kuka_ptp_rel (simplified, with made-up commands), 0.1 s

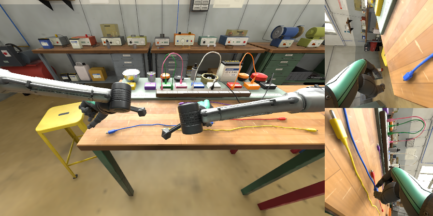R joints 118 37 -112 125 44 -106 67, 496 -184 895, 10 -70 -70, 100 8 6, 2, tips 13 32 125, 16 54 126, 7 44 66, -10 41 59, -21 41 53. L joints 132 39 -124 119 66 -112 82, 468 270 920, -27 66 -71, -90 -43 -6, 11, tips 15 -29 124, 16 -65 125, 6 -44 74, -10 -41 66, -21 -39 60. Torso joints 169. Base. Head 0 27. Camera 190 0 1221, 77 0 -64, 0 -100 0

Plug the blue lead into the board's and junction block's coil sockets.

R: PTP_REL {A1 0.00, A2 0.15, A3 0.12, A4 -0.01, A5 0.06, A6 0.19, A7 -0.03}
R: GRIP(0.0)
L: PTP_REL {A1 -0.02, A2 -0.01, A3 -0.02, A4 -0.05, A5 -0.02, A6 0.04, A7 -0.03}
L: GRIP(10.5)
